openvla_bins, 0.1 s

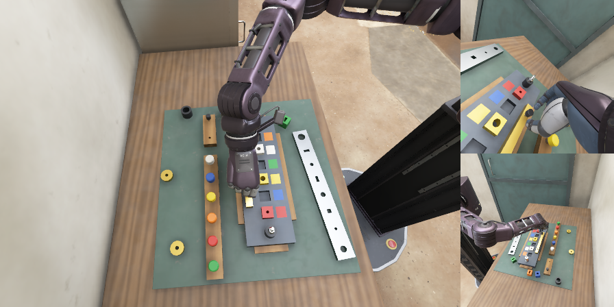R 42 72 538, 3 46 89, 7 89 -46, 12, tips 12 23 104, 13 56 105, 5 37 58, -8 34 52, -18 34 46. Base. Camera 599, -3 -46 -89

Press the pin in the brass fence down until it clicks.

128 128 128 128 128 128 40 128 128 129 128 128 128 128 128 128 128 128 129 128 128 128 128 128 128
